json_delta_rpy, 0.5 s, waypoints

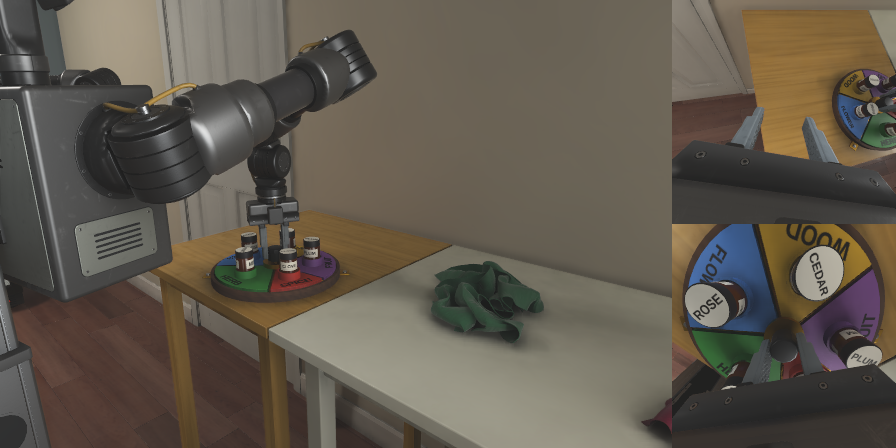R 467 -100 877, 0 0 -100, 76 -65 0, 34. L 529 253 1026, 53 -36 -77, -57 -82 0, 55. Camera -319 -765 1237, 81 51 -28, 53 -85 -2

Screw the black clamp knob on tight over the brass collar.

{"right": {"position": {"x": -0.3, "y": 0.9, "z": -1.2}, "rotation": {"roll": 0.0, "pitch": 0.1, "yaw": -60.7}, "grip": 0.25}, "left": {"position": {"x": -0.2, "y": 0.6, "z": 0.1}}}
